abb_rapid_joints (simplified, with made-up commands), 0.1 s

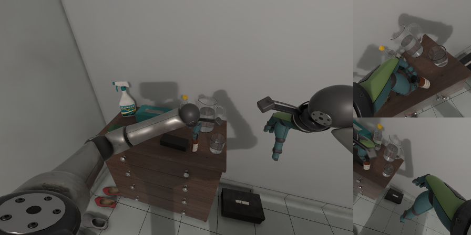R joints 76 20 -58 104 50 -97 49, 552 0 330, 0 0 -100, 95 32 0, 96, tips 15 -12 123, 21 106 124, 4 106 125, -13 107 122, -28 104 102. L joints 47 45 -44 104 31 -87 57, 599 280 168, 1 1 -100, -95 -32 -2, 16, tips 15 -29 125, 24 -60 125, 6 -59 125, -10 -40 58, -21 -40 53. Camera 121 50 666, 65 46 -60, 58 -82 0
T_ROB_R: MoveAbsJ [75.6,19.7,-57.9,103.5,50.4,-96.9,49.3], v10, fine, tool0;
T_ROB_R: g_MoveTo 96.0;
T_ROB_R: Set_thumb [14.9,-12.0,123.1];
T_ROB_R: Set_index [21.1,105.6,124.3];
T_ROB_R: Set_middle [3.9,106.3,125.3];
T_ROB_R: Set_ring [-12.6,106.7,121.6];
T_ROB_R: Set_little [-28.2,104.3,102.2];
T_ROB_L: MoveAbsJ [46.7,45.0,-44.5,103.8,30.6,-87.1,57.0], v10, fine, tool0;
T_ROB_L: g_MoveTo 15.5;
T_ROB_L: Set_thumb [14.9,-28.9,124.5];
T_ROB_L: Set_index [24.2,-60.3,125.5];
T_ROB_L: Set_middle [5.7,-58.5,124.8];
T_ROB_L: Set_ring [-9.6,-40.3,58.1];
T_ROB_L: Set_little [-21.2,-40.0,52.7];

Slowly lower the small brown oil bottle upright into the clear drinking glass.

T_ROB_L: MoveAbsJ [52.3,43.9,-44.1,103.4,34.0,-91.7,55.8], v300, fine, tool0;
T_ROB_L: g_MoveTo 0.1;
T_ROB_L: Set_thumb [16.9,-46.8,118.6];
T_ROB_L: Set_index [22.2,-50.7,122.0];
T_ROB_L: Set_middle [5.6,-53.0,122.6];
T_ROB_L: Set_ring [-9.7,-41.2,56.8];
T_ROB_L: Set_little [-20.9,-40.4,51.8];
